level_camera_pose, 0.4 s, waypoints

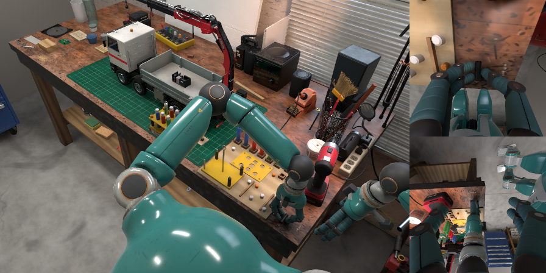R 341 746 478, -25 94 22, -67 0 -74, 110, tips 0 -64 146, 12 63 147, -12 63 147. L 255 898 580, -1 100 1, 76 1 -65, 11, tips 0 15 145, 12 -14 147, -12 -13 147. Base. Camera 1735, 0 69 73, 100 0 0
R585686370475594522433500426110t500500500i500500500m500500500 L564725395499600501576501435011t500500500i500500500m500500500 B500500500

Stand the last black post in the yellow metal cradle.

R585687370475594522433500426110i500499501m500499501 L564725395499600501576501435000t500498500i500503500m500503500
